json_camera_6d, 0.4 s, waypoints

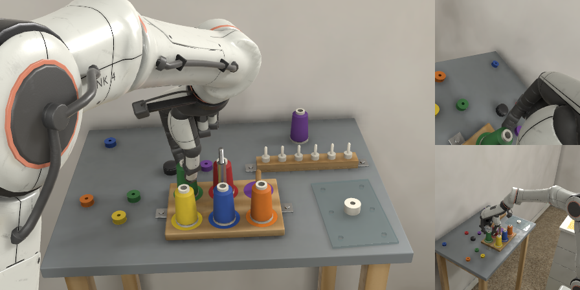R -57 34 939, 4 82 57, -40 -51 76, 13, tips 21 43 176, 22 89 178, 10 63 89, -14 61 80, -31 60 72. Camera 627, -5 -83 -55
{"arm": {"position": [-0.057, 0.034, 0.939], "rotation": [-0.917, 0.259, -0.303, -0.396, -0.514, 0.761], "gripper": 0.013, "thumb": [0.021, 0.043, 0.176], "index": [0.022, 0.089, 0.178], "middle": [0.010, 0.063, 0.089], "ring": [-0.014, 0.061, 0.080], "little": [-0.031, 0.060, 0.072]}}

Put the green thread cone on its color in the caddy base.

{"arm": {"position": [-0.057, 0.034, 0.939], "rotation": [-0.917, 0.259, -0.303, -0.396, -0.514, 0.761], "gripper": 0.016, "thumb": [0.021, 0.039, 0.177], "index": [0.022, 0.093, 0.178], "middle": [0.010, 0.063, 0.089], "ring": [-0.014, 0.061, 0.079], "little": [-0.031, 0.060, 0.072]}}
